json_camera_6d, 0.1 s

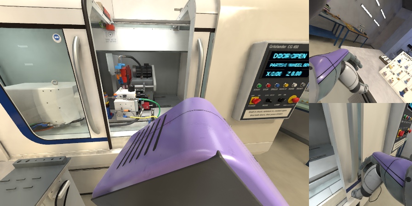R 260 92 697, -23 57 79, 81 -35 48, 65, tips 15 7 124, 20 87 125, 4 87 125, -12 88 122. L -286 559 -246, -85 21 49, 38 -40 83, 52, tips 15 -13 124, 21 -81 125, 4 -81 125, -13 -81 122. Base. Head -75 23. Camera 1472, 0 -92 -38
{"right": {"position": [0.260, 0.092, 0.697], "rotation": [-0.546, -0.748, 0.377, 0.806, -0.346, 0.481], "gripper": 0.065, "thumb": [0.015, 0.007, 0.124], "index": [0.020, 0.087, 0.125], "middle": [0.004, 0.087, 0.125], "ring": [-0.012, 0.088, 0.122]}, "left": {"position": [-0.286, 0.559, -0.246], "rotation": [-0.369, -0.893, -0.259, 0.384, -0.400, 0.832], "gripper": 0.052, "thumb": [0.015, -0.013, 0.124], "index": [0.021, -0.081, 0.125], "middle": [0.004, -0.081, 0.125], "ring": [-0.013, -0.081, 0.122]}, "base": [0.000, 0.000, 0.000], "head": [-1.308, 0.393]}

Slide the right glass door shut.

{"right": {"position": [0.272, 0.077, 0.709], "rotation": [-0.409, -0.838, 0.362, 0.887, -0.273, 0.373], "gripper": 0.065, "thumb": [0.015, 0.007, 0.124], "index": [0.021, 0.086, 0.125], "middle": [0.004, 0.086, 0.125], "ring": [-0.012, 0.087, 0.122]}, "left": {"position": [-0.286, 0.559, -0.246], "rotation": [-0.369, -0.893, -0.259, 0.384, -0.400, 0.832], "gripper": 0.052, "thumb": [0.015, -0.014, 0.124], "index": [0.021, -0.080, 0.125], "middle": [0.004, -0.080, 0.125], "ring": [-0.013, -0.080, 0.122]}, "base": [0.000, 0.000, 0.000], "head": [-1.307, 0.393]}
